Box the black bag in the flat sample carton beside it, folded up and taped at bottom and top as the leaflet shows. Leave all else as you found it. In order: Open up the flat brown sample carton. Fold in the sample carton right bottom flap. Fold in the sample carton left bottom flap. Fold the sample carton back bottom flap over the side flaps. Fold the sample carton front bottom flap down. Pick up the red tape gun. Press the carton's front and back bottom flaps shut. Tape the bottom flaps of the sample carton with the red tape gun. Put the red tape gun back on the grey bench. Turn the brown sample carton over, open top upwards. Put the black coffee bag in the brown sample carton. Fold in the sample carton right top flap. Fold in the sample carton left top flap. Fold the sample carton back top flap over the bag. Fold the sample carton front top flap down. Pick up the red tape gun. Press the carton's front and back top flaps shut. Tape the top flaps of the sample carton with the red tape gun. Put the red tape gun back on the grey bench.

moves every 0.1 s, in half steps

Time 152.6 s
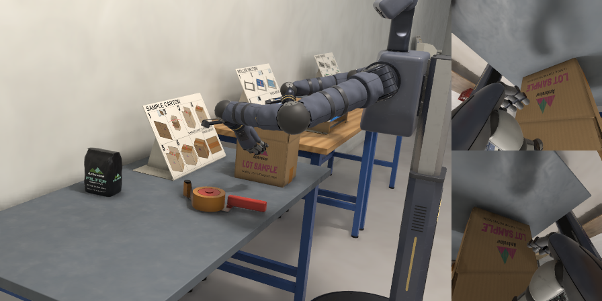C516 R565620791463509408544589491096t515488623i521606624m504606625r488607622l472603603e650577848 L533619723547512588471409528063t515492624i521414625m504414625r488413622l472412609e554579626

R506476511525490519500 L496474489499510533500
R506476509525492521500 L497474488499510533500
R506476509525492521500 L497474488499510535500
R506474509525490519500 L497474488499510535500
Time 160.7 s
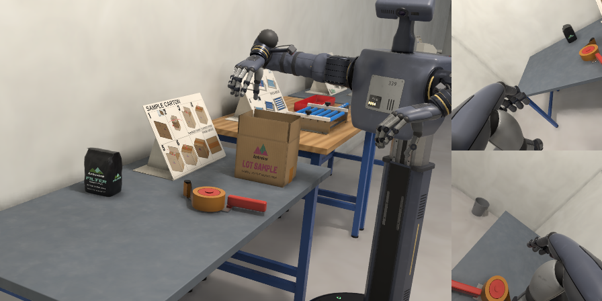C516 R521574679489598481453479415096t515488623i521606624m504606625r488607622l472603603e539553787 L610583577474596500596526502063t515492624i521414625m504414625r488413622l472412609e725558585

B544500500
B552500500
B559500500
B562500500
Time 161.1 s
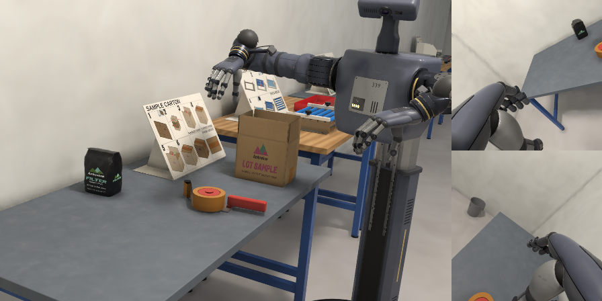C516 R503574662490598482453479414096t515488623i521606624m504606625r488607622l472603603e522553772 L592584561474597500597526502063t515492624i521414625m504414625r488413622l472412609e708558570

B564500500
B563500500
B560500500
R502498502 B555500500
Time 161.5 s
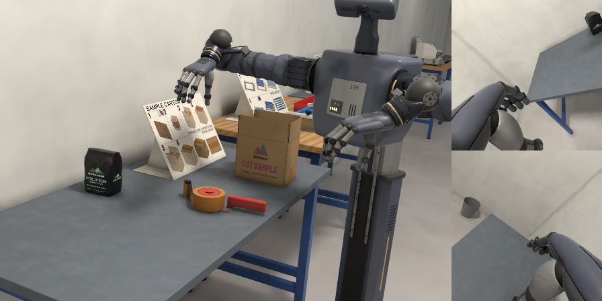C516 R482574643490598482453479414096t515488623i521606624m504606625r488607622l472603603e501553753 L571584542474597500597526502063t515492624i521414625m504414625r488413622l472412609e687558552

B548500500
B538500500
B528500500
L505496505498500500500 B517500500
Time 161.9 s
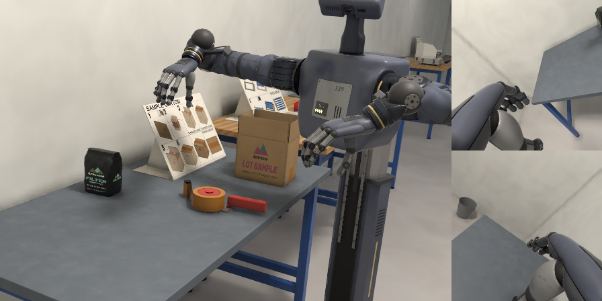C516 R470574633490598482453480414096t515488623i521606624m504606625r488607622l472603603e488553742 L559584531474597500597526502063t515492624i521414625m504414625r488413622l472412609e674558540

hold
hold
R473508537504498499500 B500500500
R438524565507498496500
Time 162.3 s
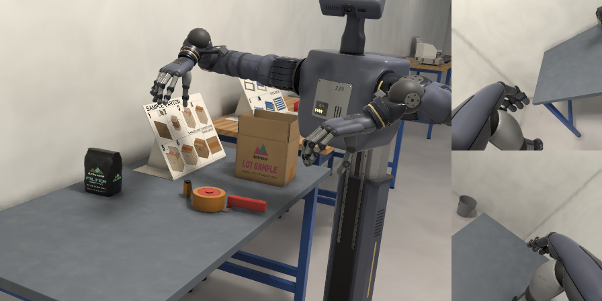C516 R466575638490598484453481414096t515488623i521606624m504606625r488607622l472603603e488554743 L560584532474597499597526502063t515492624i521414625m504414625r488413622l472412609e673558539

R424532574509496494500
R424530574509496494500
R428528575509498496500
R432526574508498498500
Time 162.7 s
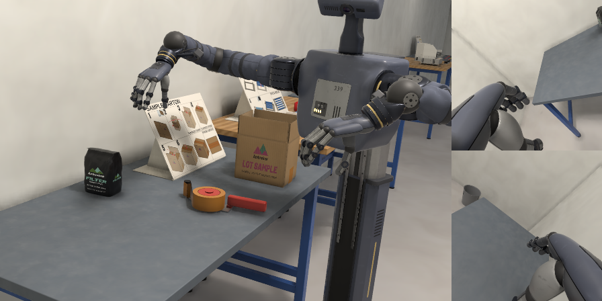C516 R449582655495599490455489412096t515488623i521606624m504606625r488607622l472603603e495555751 L559584532474597499597526502063t515492624i521414625m504414625r488413622l472412609e673558539

R430526574507496496500
R428528573509496496500
R428530573509496496500
R428530573509496496500
